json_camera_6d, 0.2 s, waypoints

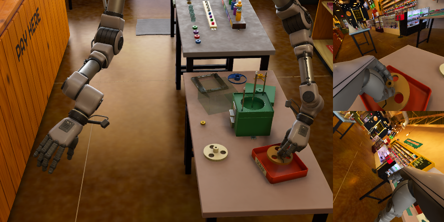R -336 161 1319, -35 88 33, -35 21 -91, 96, tips 15 -12 123, 26 105 124, 5 106 125, -16 106 122, -40 102 103. L 453 156 1661, -39 69 61, 23 -57 79, 15, tips 14 -30 124, 22 -60 126, 5 -60 126, -12 -43 56, -28 -40 51. Base. Camera 1179, -1 -81 -58
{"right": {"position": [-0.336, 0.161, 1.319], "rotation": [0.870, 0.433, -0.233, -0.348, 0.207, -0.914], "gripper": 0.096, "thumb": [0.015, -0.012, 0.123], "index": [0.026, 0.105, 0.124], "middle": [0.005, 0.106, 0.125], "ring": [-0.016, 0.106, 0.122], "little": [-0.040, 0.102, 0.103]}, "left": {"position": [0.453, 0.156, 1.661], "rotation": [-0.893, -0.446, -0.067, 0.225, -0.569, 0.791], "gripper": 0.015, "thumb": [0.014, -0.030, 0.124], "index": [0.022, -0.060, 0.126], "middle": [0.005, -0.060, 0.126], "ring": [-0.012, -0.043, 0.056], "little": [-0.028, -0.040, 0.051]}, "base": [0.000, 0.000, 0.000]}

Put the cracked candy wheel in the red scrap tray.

{"right": {"position": [-0.336, 0.162, 1.319], "rotation": [0.871, 0.433, -0.233, -0.348, 0.207, -0.914], "gripper": 0.096, "thumb": [0.015, -0.012, 0.123], "index": [0.026, 0.105, 0.124], "middle": [0.005, 0.106, 0.125], "ring": [-0.016, 0.106, 0.122], "little": [-0.040, 0.102, 0.103]}, "left": {"position": [0.453, 0.157, 1.662], "rotation": [-0.893, -0.445, -0.067, 0.225, -0.570, 0.790], "gripper": 0.001, "thumb": [0.015, -0.046, 0.119], "index": [0.021, -0.050, 0.123], "middle": [0.005, -0.052, 0.122], "ring": [-0.012, -0.043, 0.056], "little": [-0.027, -0.040, 0.051]}, "base": [0.000, 0.000, 0.000]}
